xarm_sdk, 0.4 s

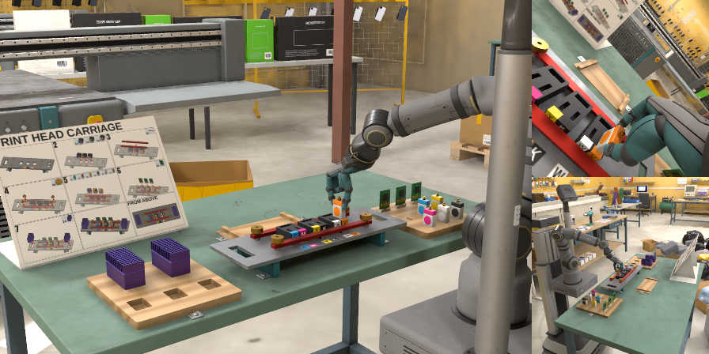R 443 62 924, 1 1 -100, 100 1 1, 14, tips 12 20 104, 12 56 105, 6 38 53. Base. Camera -693 1029 1390, 80 -54 -26, -56 -83 -1
arm.set_servo_cartesian([442.5, 61.8, 924.0, 179.7, -0.3, 90.5])
arm.set_gripper_position(147)
arm.move_thumb(11.8, 20.4, 104.1)
arm.move_index(12.4, 56.0, 104.9)
arm.move_middle(5.8, 37.9, 52.5)
base.move(0.0, 0.0, 0.0)

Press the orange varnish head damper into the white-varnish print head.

arm.set_servo_cartesian([441.8, 61.1, 923.0, 179.9, -0.2, 90.5])
arm.set_gripper_position(177)
arm.move_thumb(11.8, 18.1, 104.4)
arm.move_index(12.7, 58.2, 105.3)
arm.move_middle(5.8, 38.0, 52.4)
base.move(-0.1, 0.0, 0.0)
